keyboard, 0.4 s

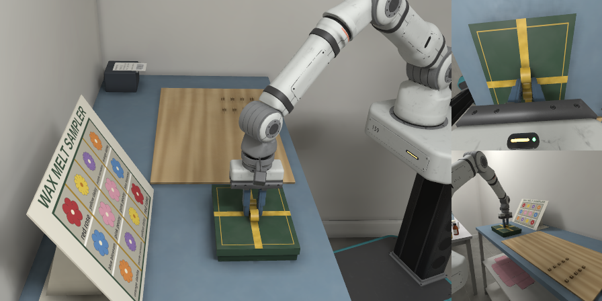R 90 669 860, 0 100 0, -100 0 -8, 19. Base. Camera 721, 2 51 86, 100 -4 0

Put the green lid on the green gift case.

> z26
